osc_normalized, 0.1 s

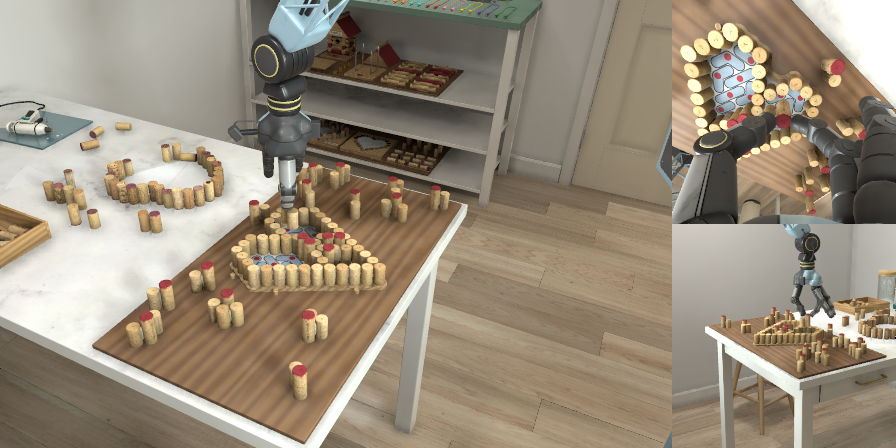R 718 -381 126, 1 -3 -100, 23 -97 3, 17, tips 0 -22 176, 30 98 175, 0 19 178, -30 108 170. Camera 534 640 722, 7 -84 -54, -99 -10 2

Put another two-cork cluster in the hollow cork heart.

[0.000, 0.000, -0.016, 0.005, 0.005, -0.008, 0.97, 0.000, 0.000, 0.000, 0.000, 0.000, 0.000, 0.000, 0.000, 0.000, 0.000, 0.000, 0.000]
